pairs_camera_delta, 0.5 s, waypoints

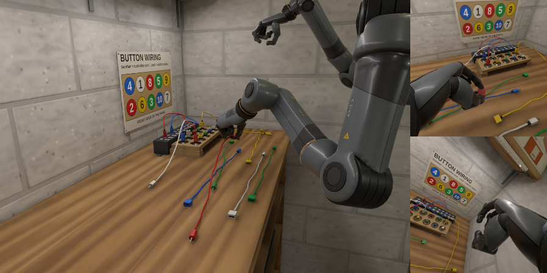R 240 -379 1192, -21 90 39, -84 -37 41, 8, tips 17 29 108, 25 64 109, 6 44 75, -13 40 67. L 93 -5 960, 20 67 71, 94 7 -33, 3, tips 14 -33 123, 25 -60 125, 6 -45 63, -14 -43 56. Base. Camera 1226, -2 -96 -27

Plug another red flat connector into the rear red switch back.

R: position x=+0 y=+0 z=+0 grip=+1 thumb thumb_x=+0 thumb_y=-1 thumb_z=+0 index index_x=+0 index_y=+0 index_z=+0 middle middle_x=+0 middle_y=+0 middle_z=+0 ring ring_x=+0 ring_y=+0 ring_z=+0 | L: position x=-20 y=-49 z=+63 rotation rx=-15.9 ry=+14.5 rz=+20.6 grip=-3 thumb thumb_x=+3 thumb_y=-11 thumb_z=-3 index index_x=-1 index_y=+11 index_z=-4 middle middle_x=+0 middle_y=+0 middle_z=+0 ring ring_x=+0 ring_y=+0 ring_z=+0 | base forward=+0 left=+0 turn_left=+0.0
